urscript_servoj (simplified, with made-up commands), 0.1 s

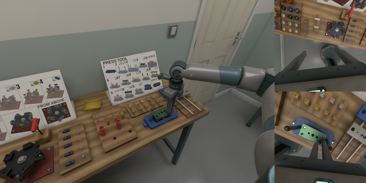R joints 84 67 -90 109 -94 86 -161, 539 -415 887, 0 0 -100, 40 -92 0, 14. L joints 111 75 -79 128 -65 111 -98, 391 401 1126, 0 0 -100, 41 -91 0, 128. Torso joints 681. Base. Camera 134 -34 1420, 73 -31 -61, -39 -92 0
right: servoj([1.4687, 1.1622, -1.5734, 1.9092, -1.6420, 1.4933, -2.8021])
right: rq_move(226)
left: servoj([1.9452, 1.3176, -1.3822, 2.2307, -1.1364, 1.9367, -1.7161])
left: rq_move(0)
set_torso([0.681])
set_base([0.000, 0.000, 0.0000])

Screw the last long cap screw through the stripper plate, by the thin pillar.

right: servoj([1.4695, 1.1602, -1.5723, 1.9057, -1.6403, 1.4955, -2.7864])
right: rq_move(254)
set_base([0.000, 0.000, -0.0004])
